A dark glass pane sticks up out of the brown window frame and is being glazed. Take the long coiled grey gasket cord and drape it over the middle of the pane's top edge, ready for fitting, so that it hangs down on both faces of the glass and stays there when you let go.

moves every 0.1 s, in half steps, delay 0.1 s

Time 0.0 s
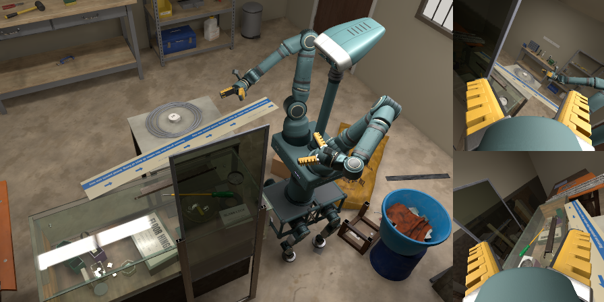C548 R510796612440507420427536558087e609747667 L581762495420507560554464576087e668748535

hold
R495506507504498500500
R487516516509494500497
R475528528516490498500
R464540539523488497497
R458548547528486497500
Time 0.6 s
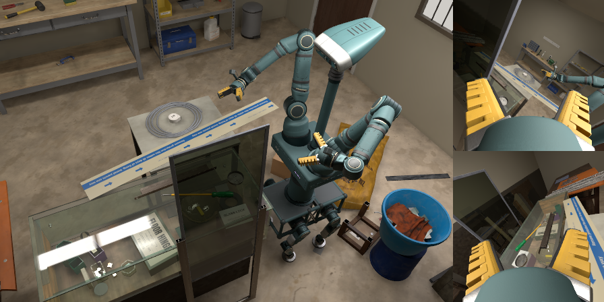C548 R507800616444514418424532557082e605746667 L581762495420507560554464576087e668748535

R454552552529482497497
R452554556532482496500
R449556557532482496497
R450554555532482496500
R450556555534482497497
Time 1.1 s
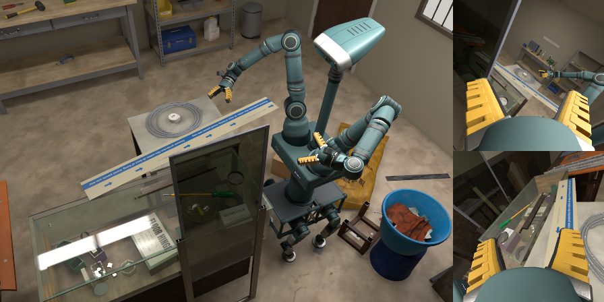C548 R494814630458539418416519552077e587747667 L581762495420507559554464576087e668748535

R452556556534482497500
R452554556532482496496
R452554556532482496500
R450554555532482496497
R450556555532482496500
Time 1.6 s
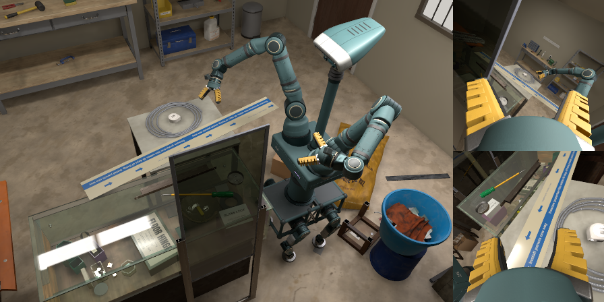C548 R482828645473563427409508540070e568753667 L581762495420507559554464576087e668748535

R452556556534484497496
R454562552534484497500
R453570547531482498500
R459576535525486498500
R470578520518490499500
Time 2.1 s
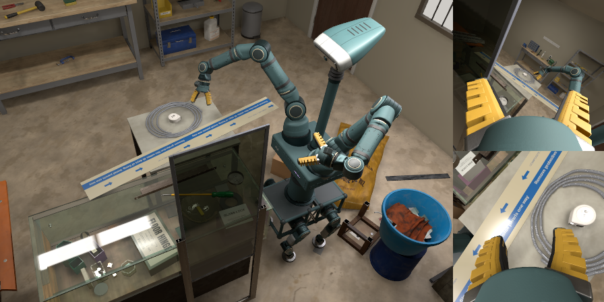C548 R469845659486582445403501526067e549763666 L581762495420507559554464576087e668748535

R481574503511494500500
R489570495506498501500
R491562490504500500500
R496550489
R499530493
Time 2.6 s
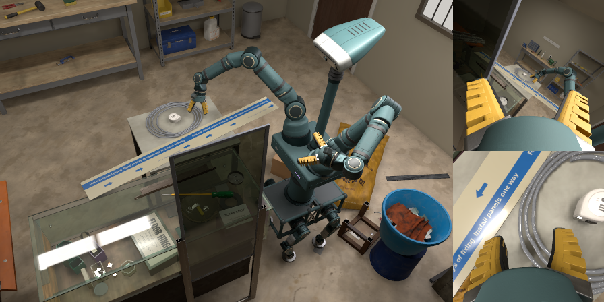C548 R465863659489587451403500522067e538772665 L581762495420507560554464576087e668748535

R501512498
hold
R500500500
hold
R500502500
R500506500
R500512500
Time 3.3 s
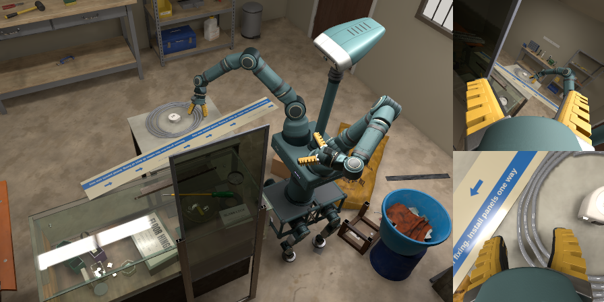C548 R465866659489587451403500523067e536774665 L581762495420507560554464576087e668748535

R500512500
R500512500
R501512498
R501512498
R500510500
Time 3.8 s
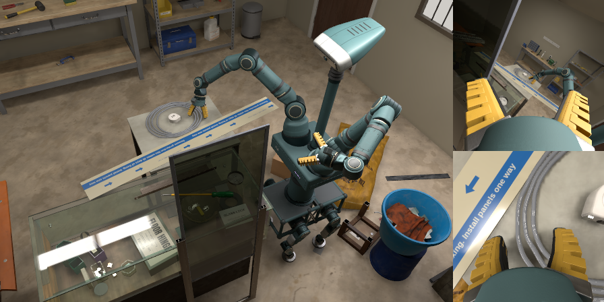C548 R465869659489587451403500523067e535776665 L581762495420507560554464576087e668748535

R499512502
R500512500
R500512500
R500512500
R500500500500500500497
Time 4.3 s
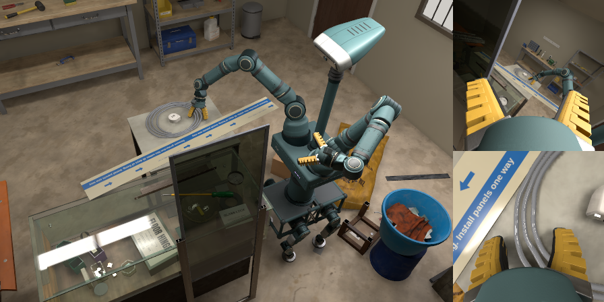C548 R465872659489587451403500523067e534777666 L581762495420507560554464576087e668748535

hold
hold
hold
hold
hold
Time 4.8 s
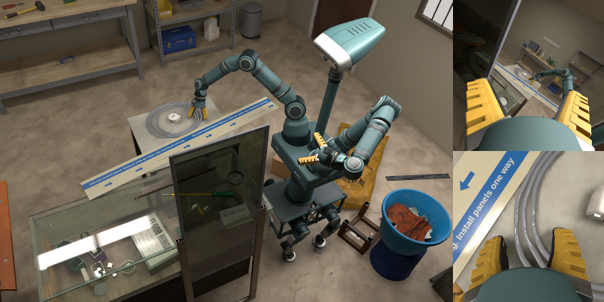C548 R465872659489587451403500523066e534777666 L581762495420507560554464576087e668748535

R500500500
R500498500500500500490
R500498500500500500490
R500498500500500500460
hold
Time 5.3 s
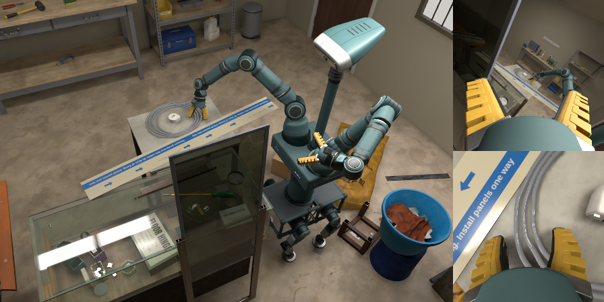C548 R465872659489587451403500523065e534777666 L581762495420507560554464576087e668748535

hold
R500500500500500500490
R498502499500500500490
R498502499500500500490
R500502500500500500490
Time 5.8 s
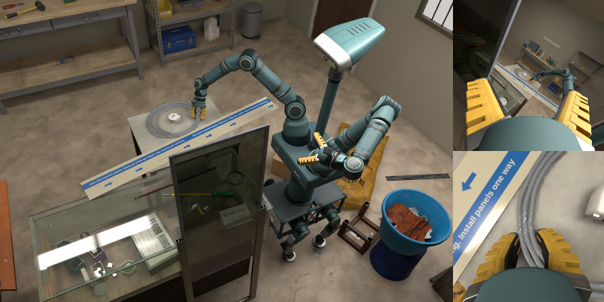C548 R465871659489587451403500523031e534776666 L581762495420507560554464576087e668748535

R500500500500500500490
R500500500500500500462
hold
hold
R498494499
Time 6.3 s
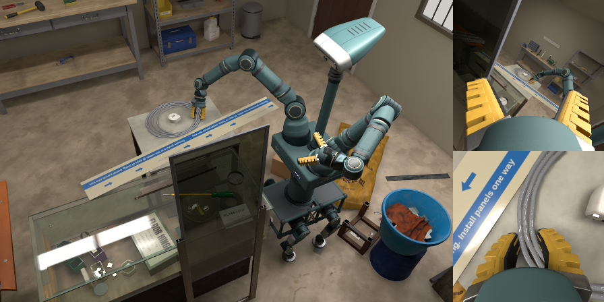C548 R465871659489587451403500523030e534776666 L581762495420507560554464576087e668748535

R496482500
R487464499497504501500
R478448499495506502500
R465432500495510502500
R451416498495514502500
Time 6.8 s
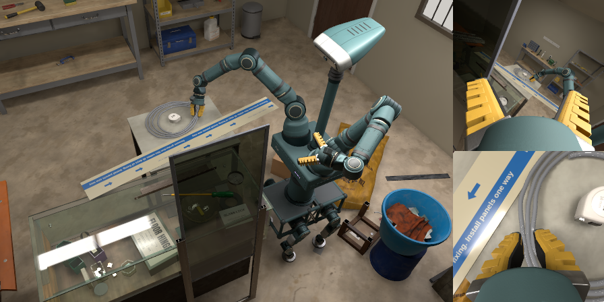C548 R463865658487586450403500525014e536775665 L581762495420507560554464576087e668748535

R442408497495516502500
R439406495495516502500
R438404497495516502500
R441404496494516504500
R449414497494514504500
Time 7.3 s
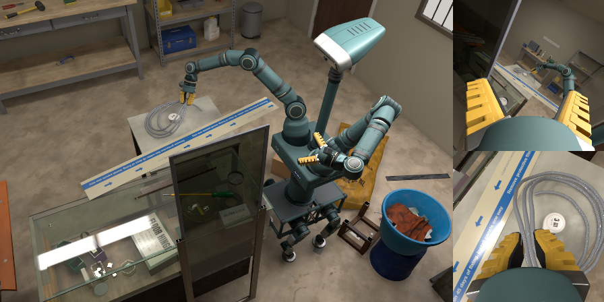C548 R448840658479583448408501539014e536774662 L581762495420507560554464576087e668748535

R459426500497512503500
R474452500497508501500
R490482498
R498498499499500502500
hold
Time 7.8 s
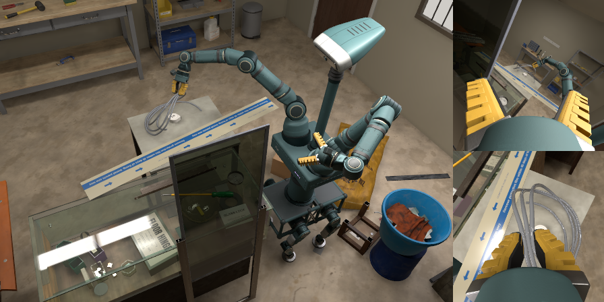C548 R439825658473581448412501547014e533776661 L581762495420507560554464576087e668748535

hold
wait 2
R500496500 L500496500
R500484500e500484500 L500484500e500484500
R500468500e500468500 L500468500e500466500
R500454500e500456500 L500456500e500456500
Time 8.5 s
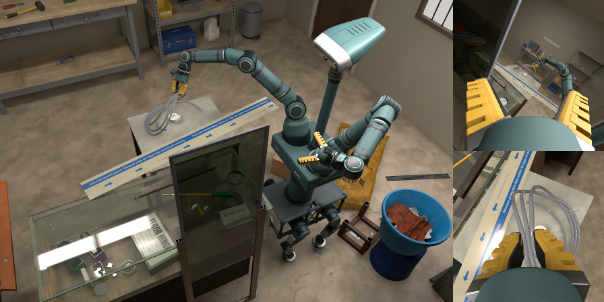C548 R439824658472581448412500547014e533775661 L581761495420507560554464576087e668747535

R502448501e500456500 L502450501e502458501
R500448500e500456500 L500448500e502458501
R500454500e500458500 L500454500e500458500
R500458500e500458500 L500458500e500458500
R500460500e500460500 L500460500e500458500
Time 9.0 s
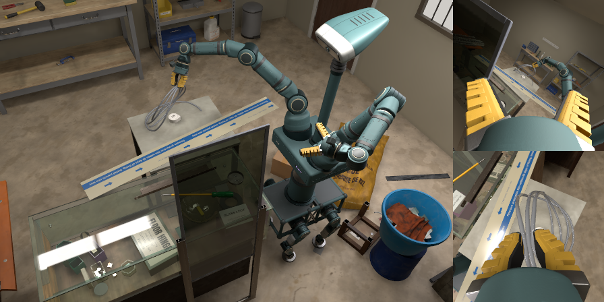C548 R439811658472581448412500547014e533763661 L581748495420507560554465576087e668736535

R500456500e500458500 L500456500e500458500
R500460500e500460500 L500460500e500458500
R500460500e500458500 L500460500e500458500
R501458498e500458500 L500460500e500458500
R500458500e500458500 L500460500e500458500
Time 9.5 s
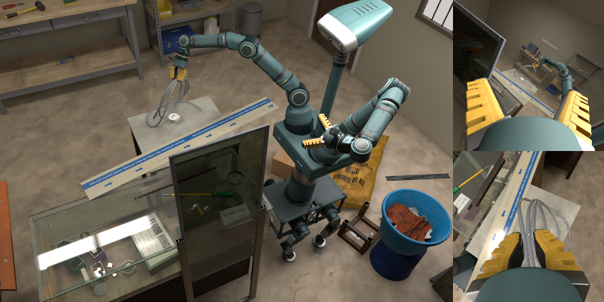C548 R439800658472581448412500547014e533752661 L581737495420507560554464576087e668725535

R500466500e498460499 L500466500e498458499
R500480500e497470501 L500480500e498466499
hold
hold
hold
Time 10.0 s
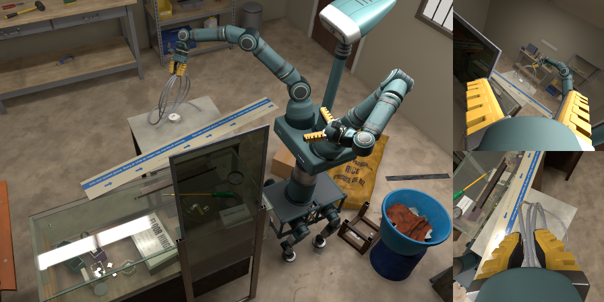C548 R439793658472581448412500547014e533743661 L581730495420507560554464576087e668716535

hold
hold
hold
R498476499497498503500 L501506494495500502500
R494448498491500507500 L504512486489498504497
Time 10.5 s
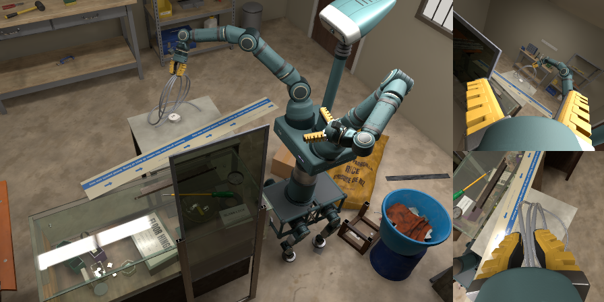C548 R439793658472581448412500547014e533744661 L581731495420507560554465577087e668716535

R493414495484502511500 L504518480482498507500
R494394493479502513500 L506522476476498509493
R497374486477502514500 L506528472474498510500
R505364478475500513500 L505532467471496511496
R523364466477496512500 L504534465468496513500
